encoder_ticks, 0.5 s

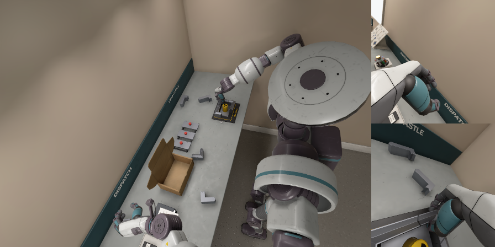R joints 20 89 -44 113 41 -61 87, 462 -606 46, -15 2 -99, 70 -70 -12, 23, tips 23 36 153, 34 81 155, 8 78 155. L joints 59 93 -60 132 22 -51 147, 611 429 364, 71 -44 -55, -53 -85 0, 36, tips 21 -30 153, 33 -86 154, 9 -86 154. Torso joints 564. Base. Camera 155 495 1204, 34 -54 -77, -92 -35 -17
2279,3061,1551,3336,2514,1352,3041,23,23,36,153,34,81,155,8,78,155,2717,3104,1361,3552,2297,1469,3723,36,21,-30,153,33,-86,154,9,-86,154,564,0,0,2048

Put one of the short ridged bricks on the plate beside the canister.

2278,3061,1551,3336,2514,1352,3040,26,23,34,152,34,82,155,8,79,155,2717,3104,1361,3552,2297,1470,3723,35,21,-30,153,34,-86,154,9,-87,154,564,0,0,2048
